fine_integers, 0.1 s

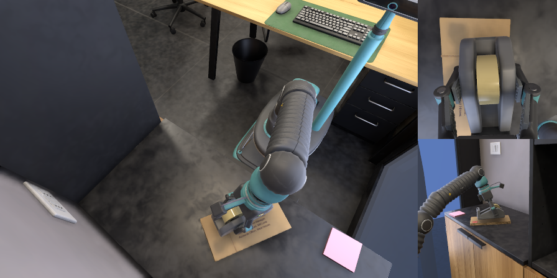R 704 96 60, 31 -19 -93, -48 -88 2, 58. Camera 825 141 669, -38 -33 -86, -60 80 -4
70369,9592,6027,28908,-7258,5428,5807

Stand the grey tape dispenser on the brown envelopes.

70773,11340,5909,28577,-8109,5355,5018
